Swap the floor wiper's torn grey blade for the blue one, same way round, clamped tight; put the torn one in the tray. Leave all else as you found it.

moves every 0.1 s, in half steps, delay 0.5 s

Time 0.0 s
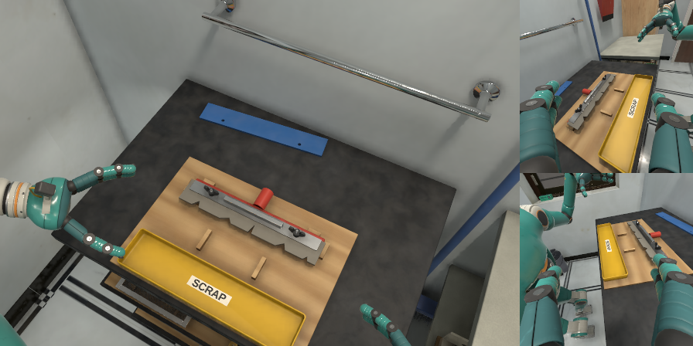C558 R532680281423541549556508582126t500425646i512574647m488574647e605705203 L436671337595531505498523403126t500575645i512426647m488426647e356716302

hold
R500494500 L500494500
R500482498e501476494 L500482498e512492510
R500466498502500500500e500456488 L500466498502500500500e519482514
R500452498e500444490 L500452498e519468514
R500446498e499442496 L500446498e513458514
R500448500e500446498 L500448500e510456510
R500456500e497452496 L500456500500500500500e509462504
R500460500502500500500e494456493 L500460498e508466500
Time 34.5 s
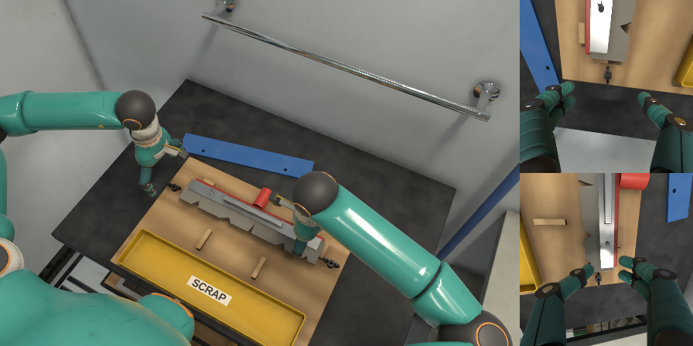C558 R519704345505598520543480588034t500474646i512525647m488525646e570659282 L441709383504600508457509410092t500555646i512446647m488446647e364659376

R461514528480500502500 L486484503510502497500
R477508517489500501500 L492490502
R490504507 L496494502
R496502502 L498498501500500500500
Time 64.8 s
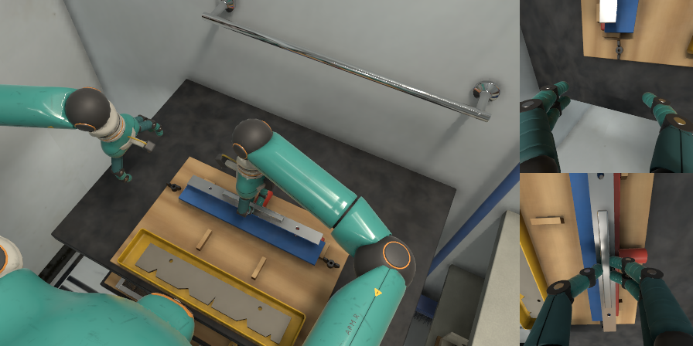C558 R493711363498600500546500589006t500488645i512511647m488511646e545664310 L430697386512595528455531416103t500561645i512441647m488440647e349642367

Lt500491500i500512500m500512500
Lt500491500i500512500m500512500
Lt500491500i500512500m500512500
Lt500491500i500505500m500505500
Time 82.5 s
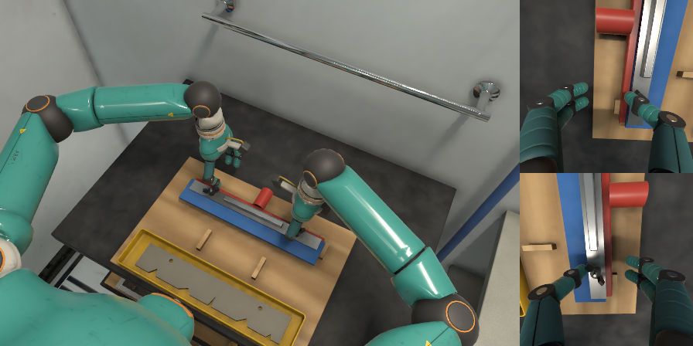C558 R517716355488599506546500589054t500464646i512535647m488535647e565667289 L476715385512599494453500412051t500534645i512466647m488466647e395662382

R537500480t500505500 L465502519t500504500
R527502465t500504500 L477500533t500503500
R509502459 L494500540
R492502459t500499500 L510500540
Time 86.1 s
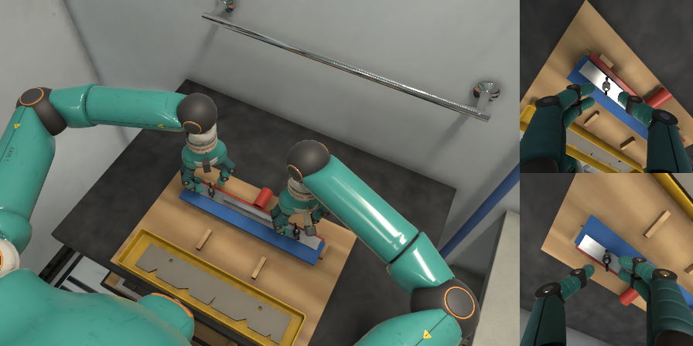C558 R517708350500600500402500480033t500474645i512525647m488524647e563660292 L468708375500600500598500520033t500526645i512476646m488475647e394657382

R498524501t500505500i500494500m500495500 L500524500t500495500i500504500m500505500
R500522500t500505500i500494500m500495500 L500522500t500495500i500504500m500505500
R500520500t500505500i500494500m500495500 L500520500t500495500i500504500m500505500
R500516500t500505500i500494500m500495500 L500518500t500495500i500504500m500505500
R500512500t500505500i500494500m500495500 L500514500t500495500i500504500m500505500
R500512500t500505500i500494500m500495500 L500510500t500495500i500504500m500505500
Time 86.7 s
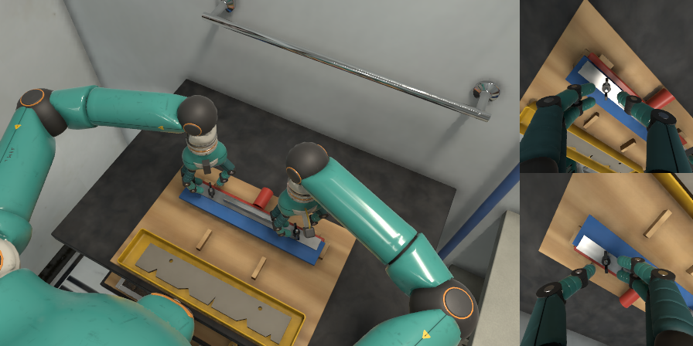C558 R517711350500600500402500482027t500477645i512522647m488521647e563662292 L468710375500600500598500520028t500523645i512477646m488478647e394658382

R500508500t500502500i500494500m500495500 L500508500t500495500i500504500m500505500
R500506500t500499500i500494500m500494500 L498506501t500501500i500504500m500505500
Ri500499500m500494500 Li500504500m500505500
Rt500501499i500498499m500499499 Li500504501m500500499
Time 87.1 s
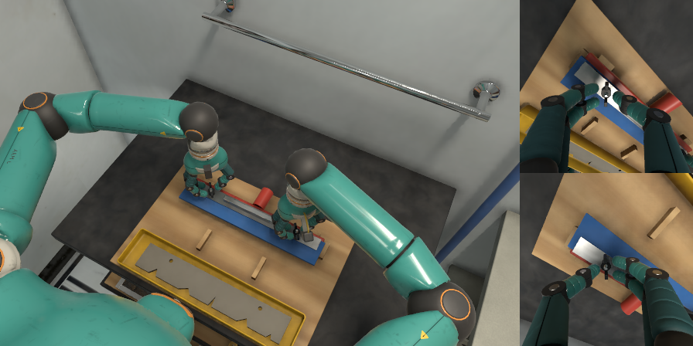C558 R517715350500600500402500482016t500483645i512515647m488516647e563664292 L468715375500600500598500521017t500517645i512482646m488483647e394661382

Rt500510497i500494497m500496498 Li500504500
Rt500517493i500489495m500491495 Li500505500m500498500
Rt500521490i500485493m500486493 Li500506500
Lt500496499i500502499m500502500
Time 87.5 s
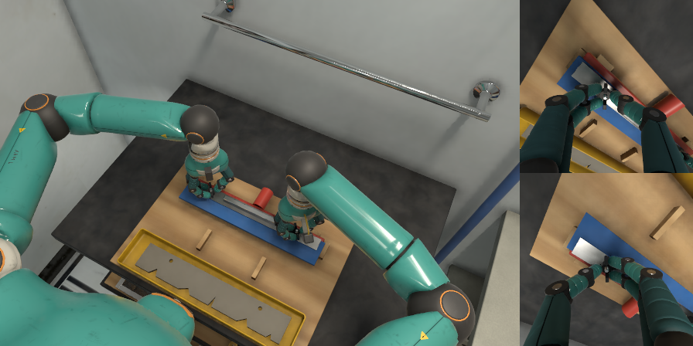C558 R517716350500600501402500482008t500485646i512510647m488510647e563665292 L469716375500600500598500521009t500514646i512486646m488488647e394661382

R498500501500506500500t500516493i500487494m500489495 L500500500500506500500t500489495i500507496m500507497
R498500501500538500500t500513494i500489495m500491496 L500500500500538500500t500482492i500512493m500512494
R498500501500572500500 L500500500500572500500t500481491i500515493m500513494
R498500501500588500500t500515493i500489495m500489495e498500501 L500498500498586501500
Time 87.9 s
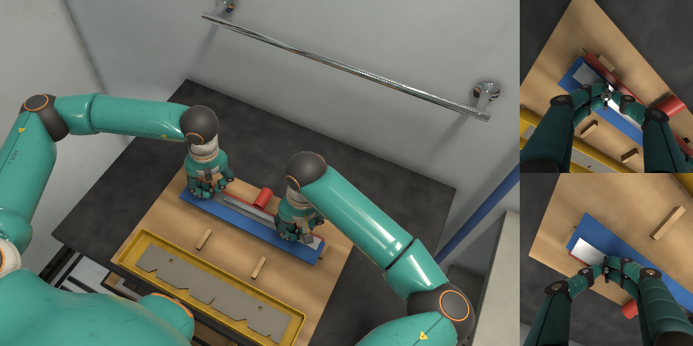C558 R517717350500600500402500482006t500486645i512509647m488509646e563665292 L468717375500600500598500521009t500516646i512491647m488488646e394662382

R498500501500590500500t500517492i500488495m500487494 L500498500498590501500
R498500501500592500500t500519491i500488494m500485493 L498498501500592500500
R498500501500592500500i500489495m500484493 L498498501499592498500m500510496
R500498500500592500500 L498500501498590501500
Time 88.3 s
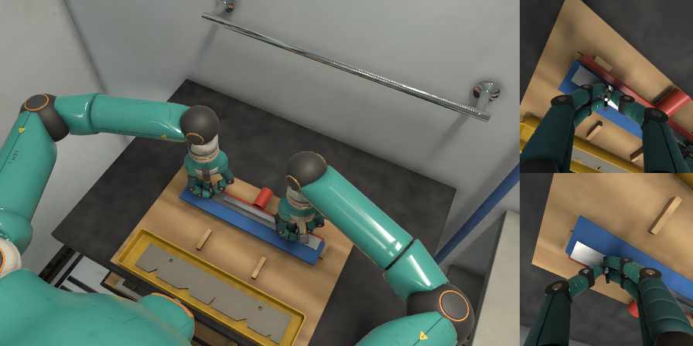C558 R517717350500600500400500501005t500486645i512508646m488509646e563665292 L468717375500600500600500502006t500514645i512492646m488491645e394662382

R501500502499592498500i500491496 L499500503500590500500
R501500502499592498500 L501500502500592500500i500517492m500508497
R501500502500592500500i500493497m500481491e500502500 L501500502500592500500
R503500501500592500500 L501502502498592501500i500520490m500504498
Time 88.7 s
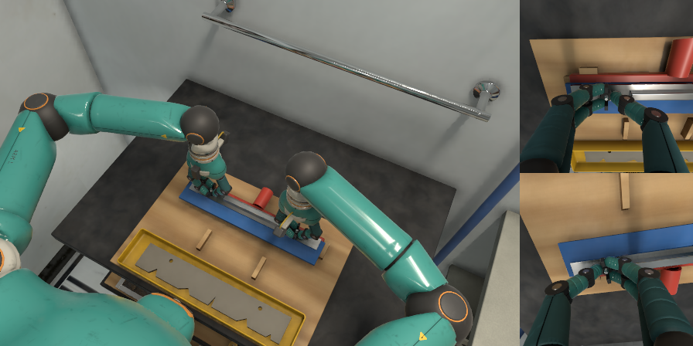C558 R517717350500600500422500562005t500486645i512506645m488510646e563666292 L468717375500600500580500440005t500514645i512491647m488492645e394661382

R503502501500592500500 L501502502498592501500
R503502501500594500500i500496498m500478489 L503502501500592500500i500522489m500501500
R506502499499588498500i500500501m500477490 L503504501500586500500
R506502499499556498500i500501501m500478491 L504504500500556500500t500485493i500523489m500505497
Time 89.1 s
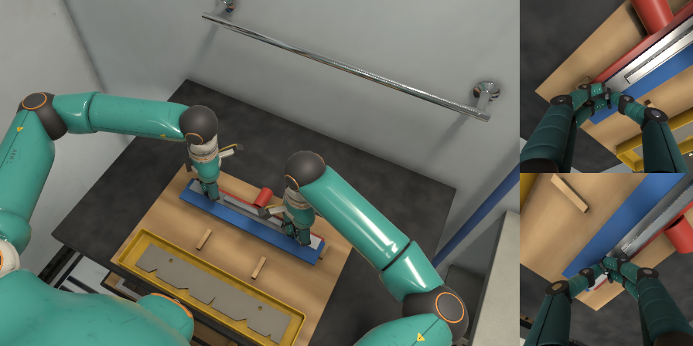C558 R516716350500600500477500597004t500486645i512503645m488513647e562668292 L468716375500600500525500403005t500514645i512489648m488495644e394660382

L504504500499522498500
L504504498499506498500t500485494i500522490
Li500525488
R505504497498508501500 L504504498500506500500
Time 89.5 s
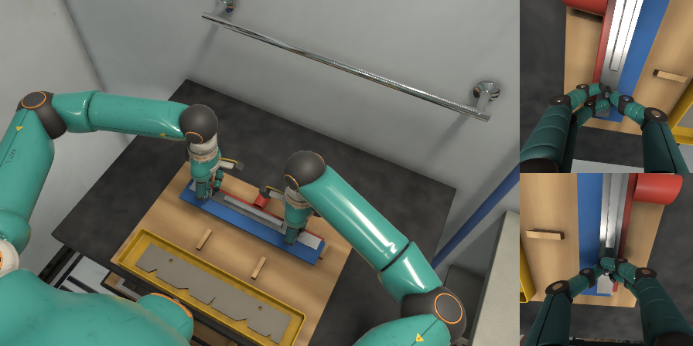C558 R516716350500600500542500591004t500487645i512500644m488516648e562669292 L468716375500600500461500408004t500513644i512486648m488497643e394660382

R505504497498532501500m500476490 L504504498500530500500e503494501
R506502499499558498500 L504504498500558500500i500523489m500502499
R505502497499572498500 L504504498498570501500
R505504497499570498500i500501501m500476489 L504504498498568501500
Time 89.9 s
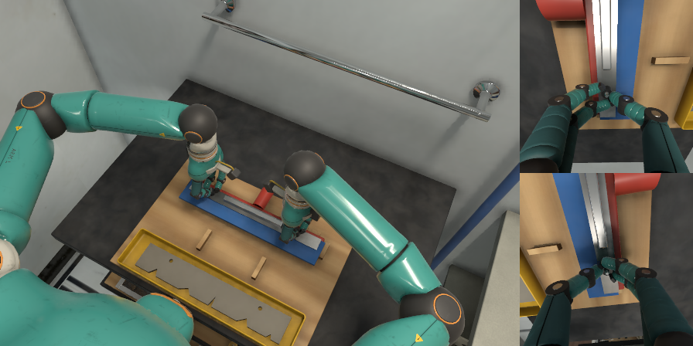C558 R516716350500600501556500583004t500487645i512501645m488516648e562670292 L468716375500600500446500416003t500513644i512486648m488499642e394660382

R505504497497546499500e502498499 L504504498499546498500
L501504497499520498500
L501504497m500501500
hold
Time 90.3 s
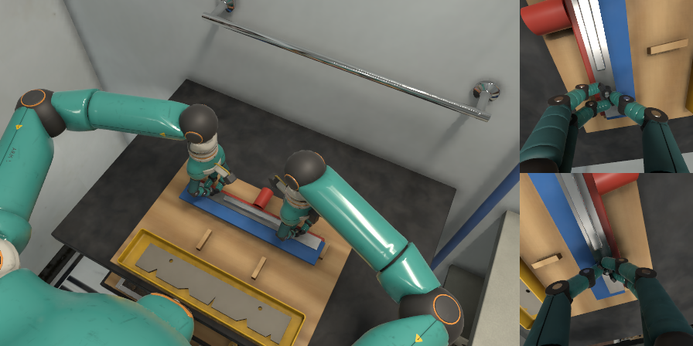C558 R516716350500600501576500565005t500487645i512501645m488517648e562670292 L468716375500600500426500433004t500513645i512485648m488500642e394659382

R505502497500504500500t500513494m500480492 L503504496500502500500t500488495i500519492m500501500
R505502497500492500500t500505498m500493498 L503504496500490500500t500496499i500507498m500500499
R505502497498478501500t500499500i500501500m500501500 L501502497500478500500t500501500i500499500m500499500
R504500498497474499500t500498500i500503500m500503500 L502502499498474501500t500502500i500498500m500498500
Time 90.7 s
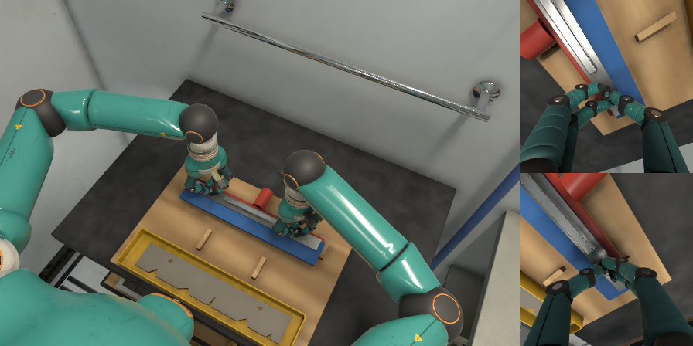C558 R516716350500600500589500545005t500487645i512502645m488517648e562670292 L468716375500600500412500453004t500513645i512484648m488500642e394658382

R504500498499474498500t500497500i500504500m500504500 L504500498498474501500t500504500i500496500m500497500
R504498498500478500500t500496500i500505500m500505500 L504498498499478498500t500505500i500495500m500496500
R502492499500484500500t500487500i500520501m500509499 L502492499501484497500t500514500i500489499m500480503
R499476498500490500500t500478500i500527501m500515499e504472503 L499478498500492500500t500520500i500483498m500471503
R499460498t500474500i500533501m500521498e505454502 L497462499500496500500t500525500i500478498m500468503
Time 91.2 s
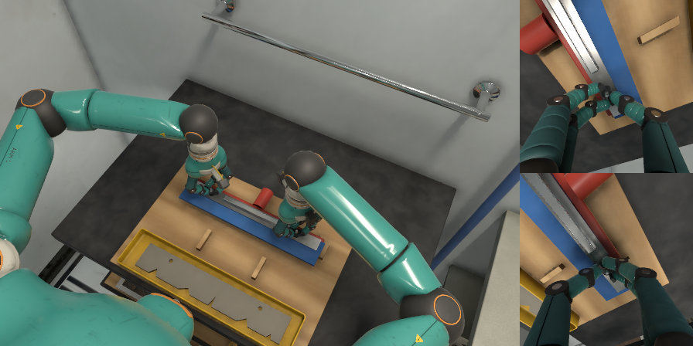C558 R516716350500600501585500552006t500486645i512502645m488517648e562670292 L468716375500600501416500445005t500514645i512484649m488499642e394658382

R503452494t500480500i500527500m500518499e508456498 L493452499t500518500i500482499m500473502
R508452485502496499500t500490500i500516500 L484450500504496498500
R519452463508488493500 L461452496508488493500
R530450445515478490500 L442448493512482489500
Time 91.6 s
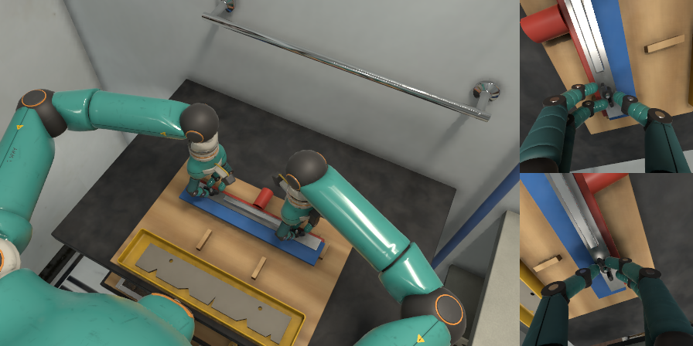C558 R517715350500600500576500565018t500480645i512509645m488522648e562669292 L468715375500600500426500433018t500520645i512479648m488493643e394659382

R534452432517474489500 L424450489516478487500
R535452426517474489500 L417450490517474486500
R538452427517474489500 L417450490516474487500
R537456430516474487500i500501500 L422454490514476488500e403454459
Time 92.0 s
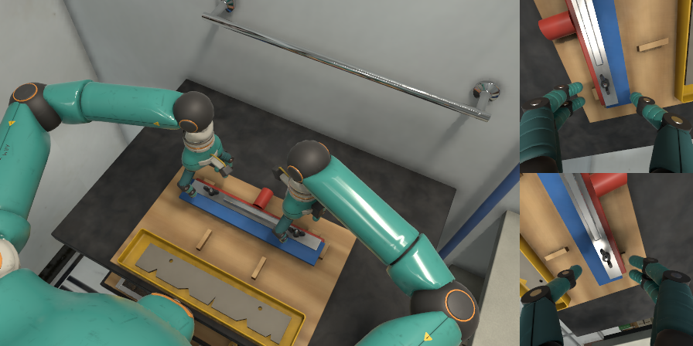C558 R517706348501600501574499567070t500455645i512542646m488542647e564661291 L466706375501600501428501431069t500544645i512458647m488459647e392654382

R531464440512478489500 L436462491512480489500
R522472456510484493500 L451470494510486493500
R513486477505492497500 L474486498504492495500
hold
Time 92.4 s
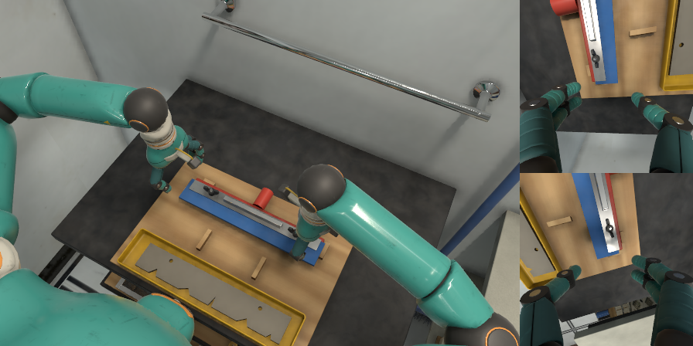C558 R524695335507599514561484578072t500455645i512544646m488544647e573654276 L452695373509599513441516421072t500545645i512456647m488456647e373646379

hold
hold
hold
L499500498
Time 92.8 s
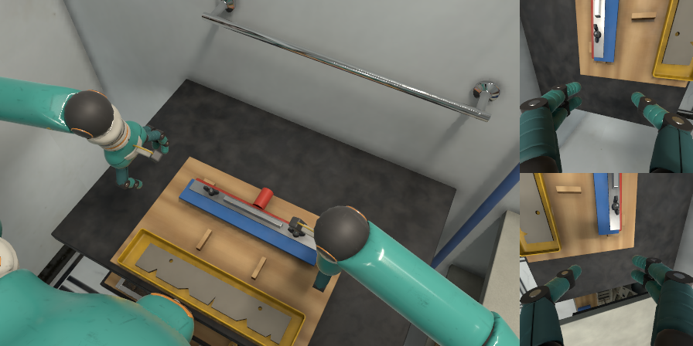C558 R531687323512596526546471584072t500455645i512544646m488544647e578647258 L438687371515596524455529416072t500545645i512456647m488456647e356638371

hold
hold
hold
hold
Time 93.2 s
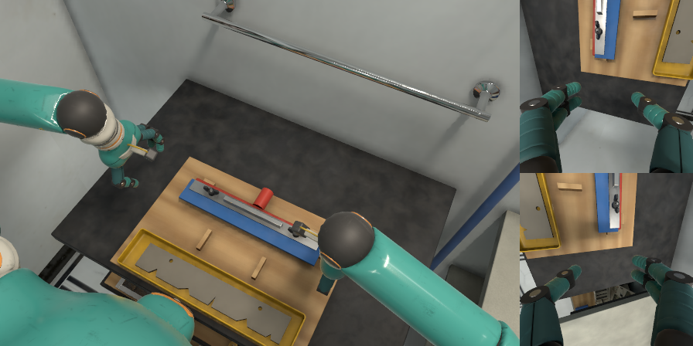C558 R532686322512595527545470584072t500455645i512544646m488544647e578647256 L437686372515596525456529415072t500545645i512456647m488456647e355638370

hold
hold
hold
hold
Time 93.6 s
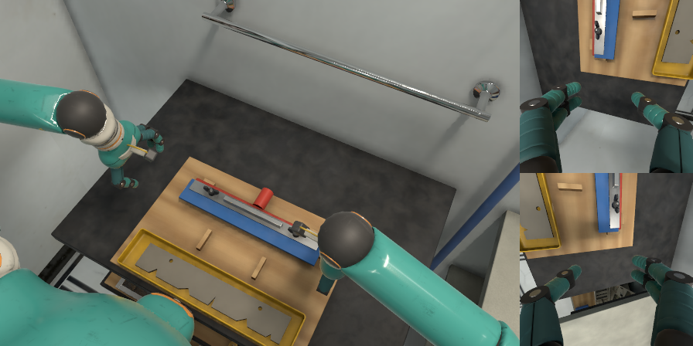C558 R532686322512595527545470584072t500455645i512544646m488544647e578647256 L437686371515596525456529415072t500545645i512456647m488456647e355638370

hold
hold
hold
hold
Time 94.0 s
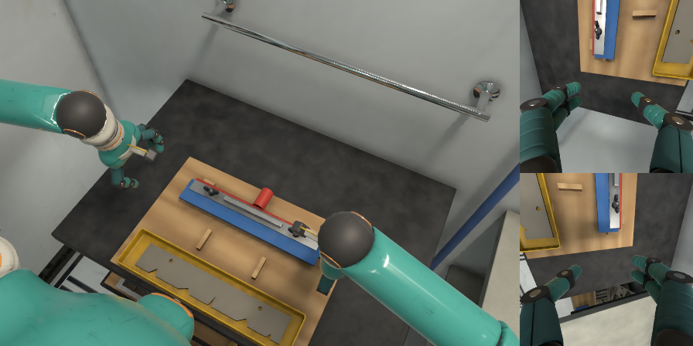C558 R532686322512595527545470584072t500455645i512544646m488544647e578647256 L437686371515596525456529415072t500545645i512456647m488456647e355638370

hold
hold
hold
hold
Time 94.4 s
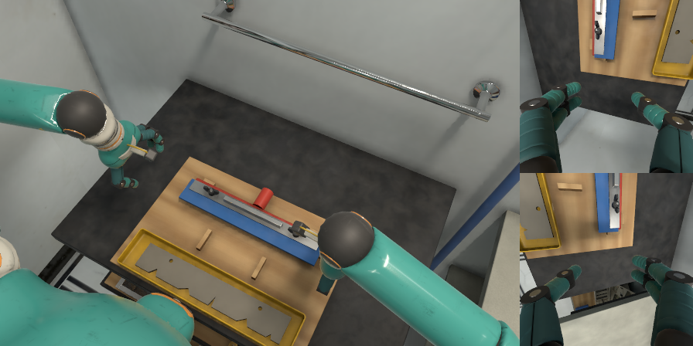C558 R532686322512595527545470584072t500455645i512544646m488544647e578647256 L437686371515596525456529415072t500545645i512456647m488456647e355638370

done
